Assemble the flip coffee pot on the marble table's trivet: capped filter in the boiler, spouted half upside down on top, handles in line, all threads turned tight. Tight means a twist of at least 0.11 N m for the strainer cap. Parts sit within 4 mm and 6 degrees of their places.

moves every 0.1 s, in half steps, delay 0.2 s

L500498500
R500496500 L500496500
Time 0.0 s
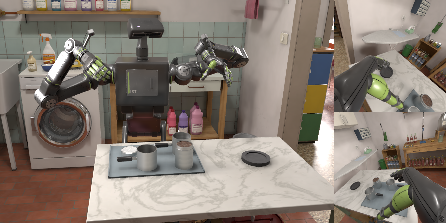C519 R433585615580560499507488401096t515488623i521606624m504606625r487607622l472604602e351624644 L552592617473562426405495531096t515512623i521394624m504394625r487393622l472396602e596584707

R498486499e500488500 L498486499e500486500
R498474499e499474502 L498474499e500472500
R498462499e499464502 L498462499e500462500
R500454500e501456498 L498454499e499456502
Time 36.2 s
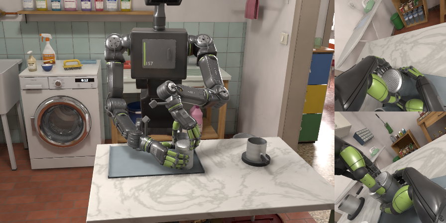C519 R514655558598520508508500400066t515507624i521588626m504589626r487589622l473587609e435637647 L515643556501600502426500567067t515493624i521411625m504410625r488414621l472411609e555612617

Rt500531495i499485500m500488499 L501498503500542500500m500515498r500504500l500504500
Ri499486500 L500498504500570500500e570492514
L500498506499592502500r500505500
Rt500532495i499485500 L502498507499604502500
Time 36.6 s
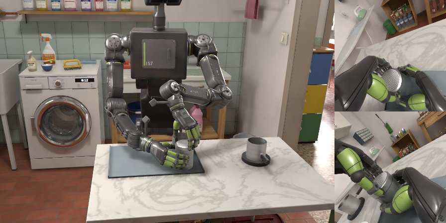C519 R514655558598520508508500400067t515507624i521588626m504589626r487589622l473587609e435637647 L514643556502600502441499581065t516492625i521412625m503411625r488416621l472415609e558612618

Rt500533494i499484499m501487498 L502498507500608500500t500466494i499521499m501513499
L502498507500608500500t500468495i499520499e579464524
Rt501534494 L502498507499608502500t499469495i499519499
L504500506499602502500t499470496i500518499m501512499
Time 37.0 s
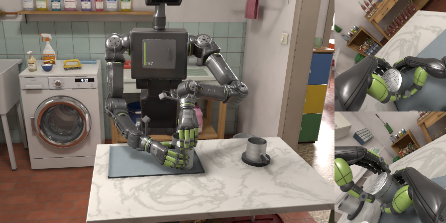C519 R514655558598520508508500400066t515507624i521588626m504589625r487589622l473587609e435637647 L515643557503600502514498599065t516492625i521412625m503411625r487417622l472415609e577609623

L504498506499594502500e527462496
Rt501532495i500486500m500488499 L505498504501590503500r501503500
L506500502502588501500t500467494i499520498m501513498
L504500501500590500500t500465493i499521498m501514498r501504500
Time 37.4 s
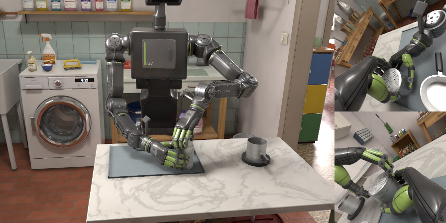C519 R514655558598520508508500400066t515507624i521588626m505589625r487588622l473587609e435636647 L516643558503600500577498563066t516492625i522412626m503411625r487417622l472415609e587600625

L504500500500596500500t500464493
Rt501534494i499485499 L504500500500600500500
L504498500500592500500
L503498499500576500500
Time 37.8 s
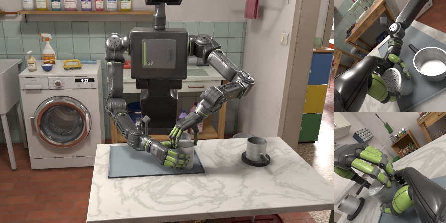C519 R514655558598520508508500400067t515507624i521588626m504589625r487589622l473587609e435637647 L517643557502600498600498499065t516492625i522412625m504411625r488416622l472415609e582597619

L502498501500558500500t499466493
L501498503500544500500e455476472
Rt500532495 L501498503501534498500t497467494
L501498503501526498500t494469495i499520499m502513499
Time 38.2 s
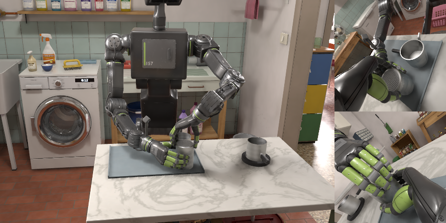C519 R514655558598520508508500400066t515507624i521588626m504589625r487588622l473587609e435637647 L517643557500600498586499450065t519492625i521412625m503411625r488417622l472415609e568593610

Rt499531495i500487500m500489499 L500498504501516498500t491471495m503512499
Rt499530496 Lt489472495i500519499r501501500
Lt488473495
Rt499529496i500488500m500490499 Lt488474495i501518499r501503499
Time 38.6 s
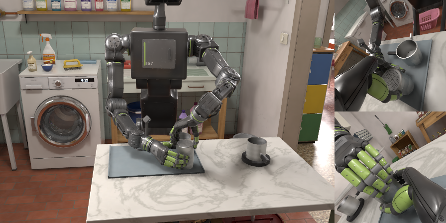C519 R514655558598520506506500400066t516507624i521588626m504588625r487588622l473587609e435637647 L517643557500600498579499438065t521491625i520411625m502411625r487418622l472415609e563590607

Rt498525497i500489500m500491499r501495500 Lt488474495
Rt499510500i500496500m500496500r500498500 L501498503498500499500t488473495
Rt500499500i500501500m500501500r500501500l500501500 L501498503498496499500
Rt500497500i500503500m500503500r500503500l501500500 L501498503500496500500
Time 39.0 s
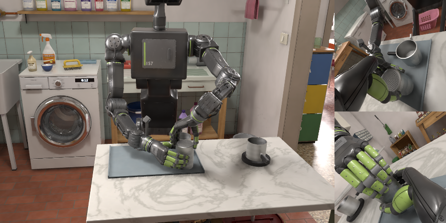C519 R514655558598520506506500400067t516507624i521588626m504588625r487588621l473587609e435637647 L517643557500600498579499438065t518492624i520412625m503411626r487417621l472415609e563590607

R498498506t500496500i500504500m500504500r500505500l500505499 L497498501500496500500t495471496i500515500m501511499r501503500
Rt500485499i500512500m500513500r500510500l499512495
R497496503t500488499i500512499m500513499r500511500 L497498501498496499500t502470497
R485494501t499493500i500507499m500510499 L497492503500492500500t505467496i499514499m500512498
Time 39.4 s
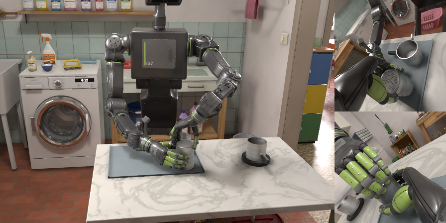C519 R513655558598520508508501400077t516502625i521594626m504594626r487593622l473591609e435637647 L518643557500600498581499441066t508493624i522414626m505411626r487415622l472415609e564590608

R470490499t499500500i500499500m500499499r500501500 L499484504500488500500t507464494i499516498m499513498
R458488499i500497500m500495500l500504498 L499472504498482499500t507463494
R449488498i500497500 L499462504498476499500i499517498
R458488499 L499462504500478500500t505463494
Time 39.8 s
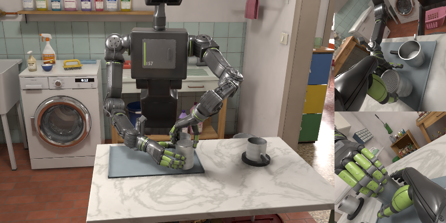C519 R509654557598520508508501400095t515493624i521602625m504603625r487602622l473596607e433637647 L517641557501600498585498447065t510493624i522415626m505411626r488415622l472415609e566591609

R470492501 L499470502500484500500t505465494i498516499
R483494500 L499482502499490502500t505466495
Lt504467495i499515499m500512498
Lt503468495
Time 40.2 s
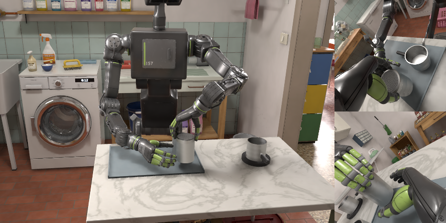C519 R501653557598520508508501400092t515493624i521600625m504600625r487601622l473597606e427637648 L517634557501600498592498460065t513493624i522414625m504411626r488415622l472415609e572590610

hold
L499496502
R500496506499498502500 L514490508500494500500i499515499
R499492508499494504500l499503499 L535484514498484499500e547494522
R499484515494488510500 L567476521496470500500e580492542
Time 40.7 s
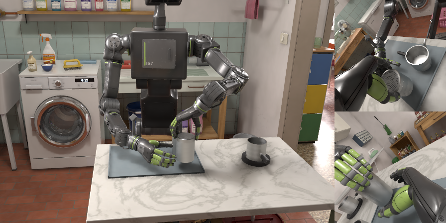C519 R501652557598520508508501400092t515493624i521600625m504600625r487601622l473597606e427637648 L517634557500600498592499461065t514493624i522414626m504411625r487416622l472415609e572590611

R502478522492480516500t500499500i500501500m500501500r500501500l499503499 L590466528493460502500t502469496m500511499
R502474529492476521500 L601464533493456502500
R501470530491474522500 L599464532493456502500
R499470530489472522500l500501499 L597464531493456502500
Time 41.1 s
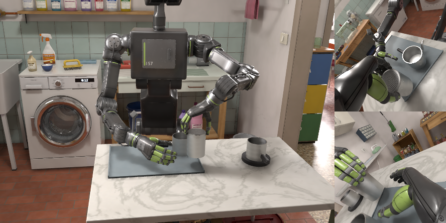C519 R501650560595527516517498402092t515493624i521600625m504600625r487601622l472600605e423636646 L531629560501600495598498481065t514493624i522414626m504411625r487416622l472415609e589589620

R499470530489470522500t500499500i500501500m500501500r500501500l500502499 L595464530494456500500t502468495i499516499m500512499
R501470530489470524500e475468460 L597462531494456500500t502467495
R501470530491470524500m500502500r500501500 L597462531493456502500
R500470532491470524500 L599466532493456502500
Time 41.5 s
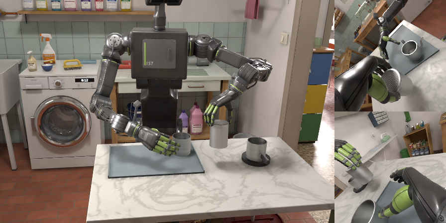C519 R501645566583544532538496408094t515492624i521602625m504601625r487602622l472599605e416631640 L553622567502599490599499515065t515493624i522414626m504411625r487416622l472415609e608584639

R502470533489472522500r500501500l500501499 L599474532495456502500
R505478532491476518500 L597484531496456500500
R510492530494482515500 L595496530494458500500
R512502524496488509500 L567512521494470500500
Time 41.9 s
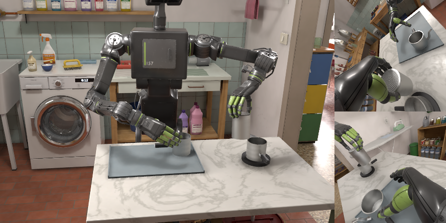C519 R501639574565561545558498418096t515491624i521602625m504603625r487603622l472601604e412624632 L576615573505599486588502547065t515493624i521414626m504411626r487416622l472415609e619575660

R512510518 L532522512498486499500
R508508507 L509518505500496500500
R501502503
hold
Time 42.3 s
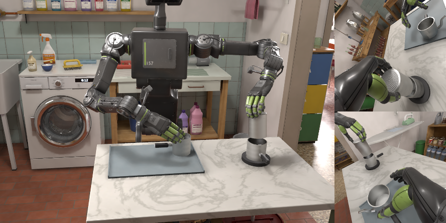C519 R504640579556567549565501424096t515491624i521602625m504603625r487603622l473599605e413623630 L591617578508598484575505566065t515493624i521414626m504411626r487416622l472415609e621567672

hold
hold
hold
hold
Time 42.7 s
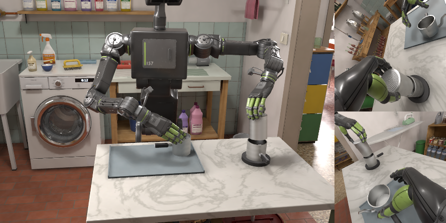C519 R504640579556567549565501424096t515491624i521602625m504603625r487603622l473599605e413623630 L592618578508598484575505566065t515493624i521414626m504411626r487416622l472415609e621566673

L495498502
R497498503
hold
L497496501
R497498501
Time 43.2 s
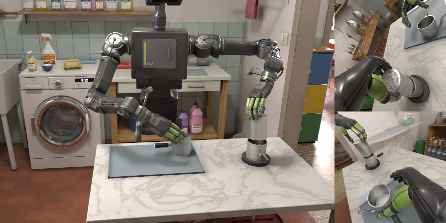C519 R504640579556567549565501424096t515491624i521602625m504603625r487603622l473599605e413623630 L592619578508598484575505566065t515493624i521414626m504411626r487416622l472415609e621566673

L497500501
L497510503499498497500
L496516505
L495512507t503467495r501504499
L497508507
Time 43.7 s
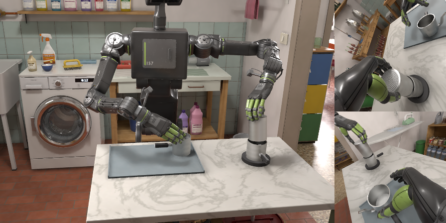C519 R504640579556567549565501424096t515491624i521602625m504603625r487603622l473599605e413623630 L591621578509598484574504567065t515493624i521414626m504411626r487416622l472415609e621567673

L499508502504500501500
L503508493509500505500
L506508485514500508500
L507508481517500506500
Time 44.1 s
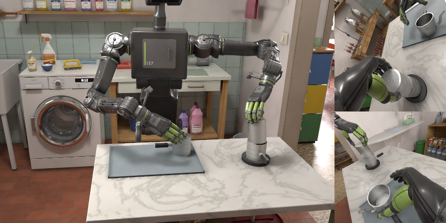C519 R504640579556567549565501424096t515491624i521602625m504603625r487603622l473599605e413623630 L591623578509599486574503567065t517493624i521414626m504411626r488417621l472415609e621567672

L506508485515500506500
L504506491511500504500t500466495r501504500
L499500497506500502500e497504486
hold
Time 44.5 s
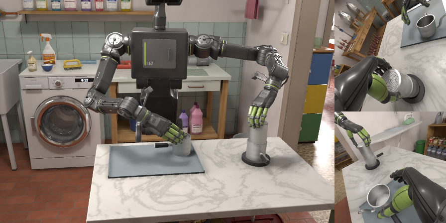C519 R504640579556567549565501424096t515491624i521602625m504603625r487603622l473599605e413623630 L593626575503600497574500567065t517493624i521414626m504411626r488417621l472415609e620573665

hold
hold
Lt500465494i499517499
L499502502
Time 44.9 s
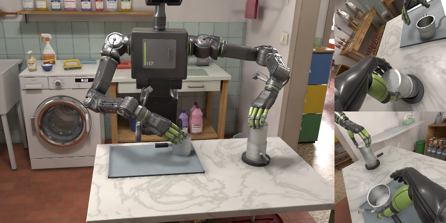C519 R504640579556567549565501424096t515491624i521602625m504603625r487603622l473599605e413623630 L593626574502600499574499567065t516493625i521414626m504411626r488417621l472415609e620574663

L499516502
L499528502
L501538503
L501542503502500501500
L501538503
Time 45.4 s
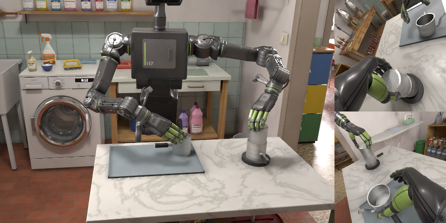C519 R504640579556567549565501424096t515491624i521602625m504603625r487603622l473599605e413623630 L593630574502600499574499567065t516493625i521413626m504411626r488416621l472415609e619575663

L501530503
L499520502
L499510504t499479498i499511500m500508499r501503500
L499502504t500496500i500502500m500501500r500501500
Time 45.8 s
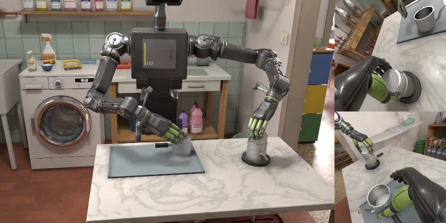C519 R504640579556567549565501424096t515491624i521602625m504603625r487603622l473599605e413623630 L594639574502600500574499567065t516493625i521413626m504411626r488416621l472415609e619577662

Lt500502500i500498500m500498500r500498500l500498500
Lt500503500i500496500m500496500r500496500l500496500
Lt500509500i500492500m500492500r500489500l501494499
L497498501t500514499i500490500m500488500r500487500l501489497
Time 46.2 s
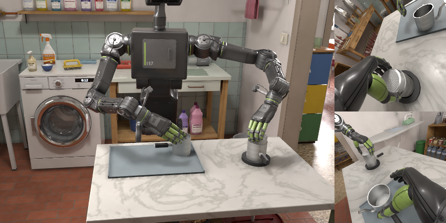C519 R504640579556567549565501424096t515491624i521602625m504603625r487603622l473599605e413623630 L594641575502600500574499567069t516495624i521412626m504410626r488416621l472415609e619578662

Lt499510500i500492500m500494500r500489500
Lt499503500r500494500l500494498
Ll499496498
hold
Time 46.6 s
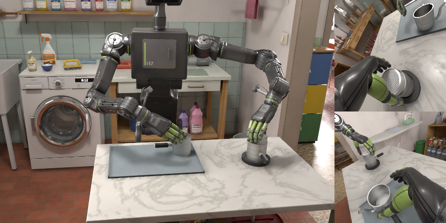C519 R504640579556567549565501424096t515491624i521602625m504603625r487603622l473599605e413623630 L594641575502600500574499567093t516508624i522401626m504399626r488402622l473404606e619578662

hold
hold
R512512513 L499490502
R525528525 L499480502
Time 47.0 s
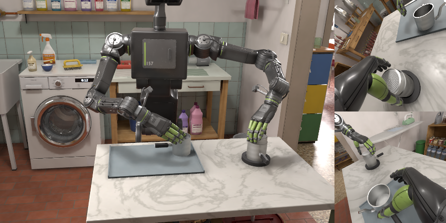C519 R504640579556567549565501424096t515491624i521602625m504603625r487603622l473599605e413623630 L594641575502600500574499567091t515506625i522400626m504400626r488400622l473403606e619578662

R529534530 L499470502
R528532528 L497464503
R525530525 L497464503
R518522520t500507500i500494500m500493500r500494500l500494503 L497470501
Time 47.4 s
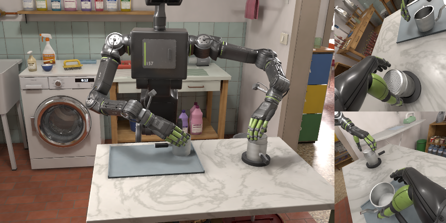C519 R509645583556567549565501424096t515491624i521602625m504603625r487603622l473599605e415626633 L594637574502600500574499567091t515506624i521400626m504400626r488400622l473403606e619577662

R510514513t500513500i500487500m500487500r500488500l500490504 L497478501
R504506506t500512500i500488500m500487500r500488500l500495502 L497484501
R500502504t500502500i500499500m500500501r500494500
Rt501517501i500494501m500497500r500497500l500501500
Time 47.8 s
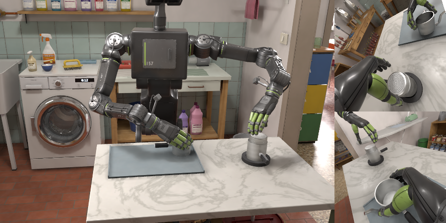C519 R513651587556567549565501424083t515498624i521595625m504596625r487597622l473593608e418628635 L594631574502600499574499567091t515506624i521400626m504400626r488400622l473403606e619575663

Rt501531499i499486501m500492500r500497500
Rt501538496i499481500m500488499r500495500
R499494502t501536496
R499486502t501537495i500479499m500486499r501494500l500497501
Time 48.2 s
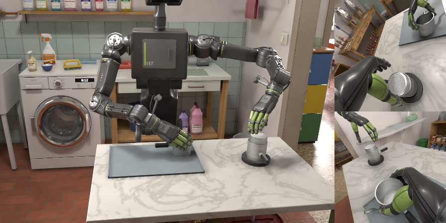C519 R514651587556567549565501424076t516502625i521592625m504594625r487592622l473592608e418629636 L594631574502600500574499567091t515506624i521400626m504400626r488400622l473403606e619575663

R499470502
R497460501
R497462501i499480500m501487499
R497470501
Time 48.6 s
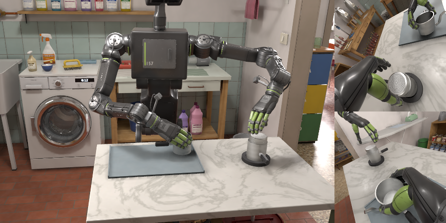C519 R514649587556567549565501424075t516503625i521592625m504594625r487592621l473589609e418628635 L594631574502600500574499567091t515506624i521400626m504400626r488400622l473403606e619575663

R497482501
hold
hold
hold
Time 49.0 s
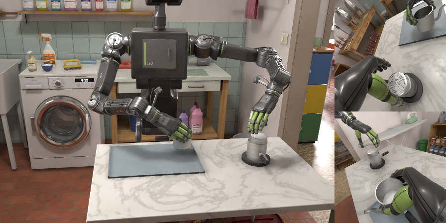C519 R514643587556567549565501424075t516503625i521592625m504594625r487592621l473589609e417627633 L594631574502600500574499567091t515506624i521400626m504400626r488400622l473403606e619575663

R496490500490500494500 L487492495510496508500
R494482498477498487500 L473486487521490517500r500499500
R491476496463494479500t499537495i500479500 L455482478534486528500
R487468495453494471500 L444480472544482536500t500501500i500499500m500499500
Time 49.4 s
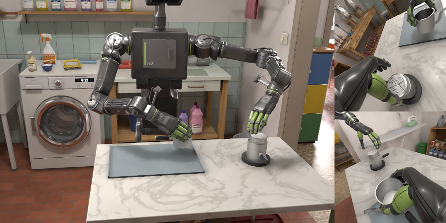C519 R513642586558568545565495424075t516503625i521592625m504594625r487592621l473589609e416627634 L592630574497600505573498569091t515506624i521400626m504400626r488400622l473403606e619576661

R485466494449494470500 L439478468550482538500
R488464493448492469500 L439478470550482538500r500499500l499496498e453518416
R488466493446492468500 L438480472550480538500
R488468493446492468500 L440480473550480538500
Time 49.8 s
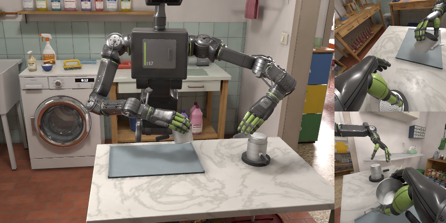C519 R512635584570567524564456437075t514503624i522592625m504594625r488592621l473589609e413630640 L579626568469588535564493576093t515508624i522399626m504399626r488399622l473403606e612583645

R488468493448492469500 L439482474551480541500
R488468493448492469500 L437482474549480540500t500501500i499499500m500499500r500499500l500498499
R488468493448494469500e539512511 L437484474550480538500
R488468493448494469500t502537496e541506499 L437484476550480538500l500498499
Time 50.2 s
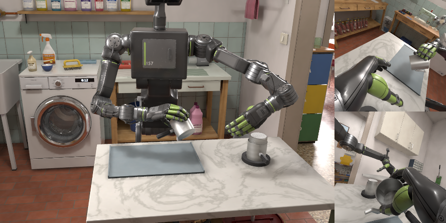C519 R510628581583555504553422465075t514503624i522591625m504594625r488592621l473589609e417635647 L565621563438555556556481581093t515508624i522399626m504399626r487398622l472401605e600587630

R488468491446492468500e547502488 L435484479550480538500
R488470491446492468500e549496478 L435484479549480540500t500501500i500499500m500499500r500499500
R489470489446492468500e545486468 L435484479549480540500
R489470489448492469500 L433484485548482538500
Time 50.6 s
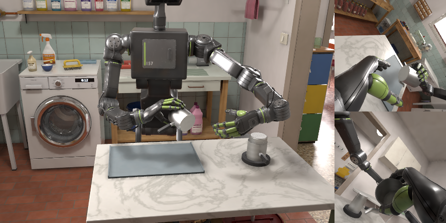C519 R508621579594532490533406503075t515503625i522591625m504594625r488592621l473589609e426637648 L550616557419512558552467579094t515508624i521399626m504398626r487397622l472399604e590592622

R491472490452494473500 L431482497536486529500e489556528
R492474493457496477500 L434478511523490518500e501554537
R493480495468496483500 L447478520512494509500
R494488498482496491500e503480471 L462482520
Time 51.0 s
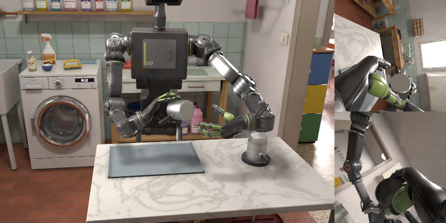C519 R506614576599507488511409540075t515503625i522591625m504594625r488592621l473589609e434633640 L535612554415474546553457573096t515509624i521398625m504398626r487397622l472398604e585602624

R498494499493498495500e496488483 L478490513
hold
hold
hold
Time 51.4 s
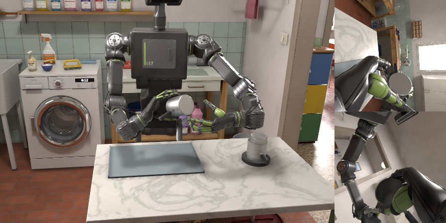C519 R505612575599498489504414550075t515503625i522591625m504594625r488592621l473589609e436630635 L528609556415470544553455572096t515509624i521398625m504398626r487397622l472398604e587607630

L480492512501500498500
R497496503498500499500 L462486522500500496500
L451482526500500496500
L454482525
